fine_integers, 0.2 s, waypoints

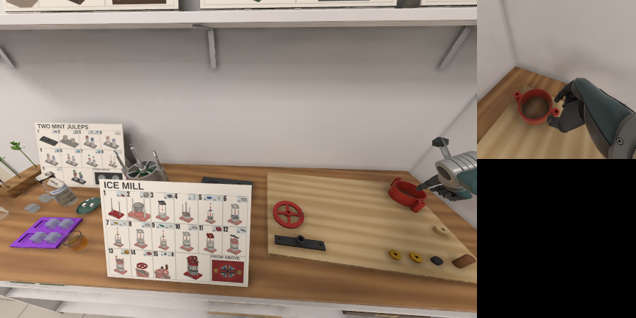R 571 -675 128, 41 -1 -91, -5 -100 -1, 19, tips 15 23 125, 15 70 125, 6 44 74, -10 40 66, -22 39 59. Base. Head 3 37. Camera 139 -2 573, 79 4 -61, 5 -100 0
57128,-67540,12760,-30677,780,-6544,1852,1487,2347,12460,1538,7020,12504,610,4376,7421,-981,3999,6613,-2169,3912,5944,0,0,0,494,6501

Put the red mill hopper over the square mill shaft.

56850,-69493,9892,-30815,1300,-6516,1835,1471,2350,12462,1522,7022,12550,577,4365,7397,-982,4002,6597,-2153,3913,5949,0,-10,-2,483,6501
